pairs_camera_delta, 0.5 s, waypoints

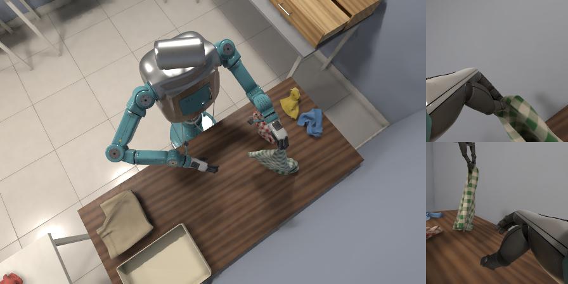R -9 118 1286, 58 -1 81, 71 49 -50, 70, tips 15 4 124, 21 89 125, 4 89 126. L 320 26 1084, 31 72 61, -42 -47 77, 0, tips 14 -34 125, 17 -48 124, 5 -48 126. Base. Camera 1487, 0 -29 -96

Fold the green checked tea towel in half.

R: position x=+0 y=+0 z=+0 grip=-1 thumb thumb_x=+0 thumb_y=+1 thumb_z=+0 index index_x=+0 index_y=+0 index_z=+0 middle middle_x=+0 middle_y=+0 middle_z=+0 | L: position x=-40 y=-32 z=-105 rotation rx=-9.1 ry=+6.1 rz=+0.4 thumb thumb_x=+3 thumb_y=-23 thumb_z=-8 index index_x=+2 index_y=+12 index_z=-5 middle middle_x=+0 middle_y=+8 middle_z=-4 | base forward=+0 left=+0 turn_left=+0.0
